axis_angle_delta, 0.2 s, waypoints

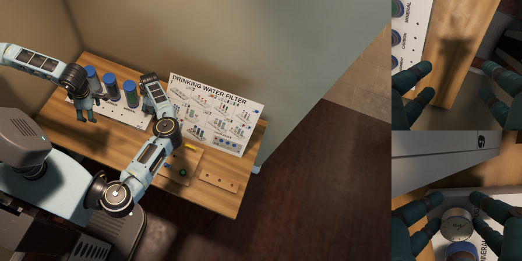R 568 -100 62, 0 0 -100, -100 2 0, 28, tips 19 -22 130, 19 22 130, -19 26 131, -19 -27 131. L 341 32 311, 0 -1 -100, -94 -33 0, 56, tips 19 36 130, 19 -36 131, -19 -36 131, -19 36 131. Base. Camera -35 -456 1322, 41 9 -91, 36 -93 8

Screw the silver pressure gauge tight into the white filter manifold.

right position: -0.7 0.1 0.0; rotation: 0.00 0.00 -1.00 20.5; gripper: 0.0; thumb: 0.0 2.1 -0.9; index: 0.0 -3.1 -1.6; middle: 0.0 -3.7 -1.8; ring: 0.0 3.7 -1.8
left position: 0.0 0.0 0.0; rotation: 0.96 -0.28 0.02 0.1; gripper: 5.6; thumb: 0.0 0.1 0.0; index: 0.0 -0.1 0.0; middle: 0.0 0.0 0.0; ring: 0.0 0.0 0.0
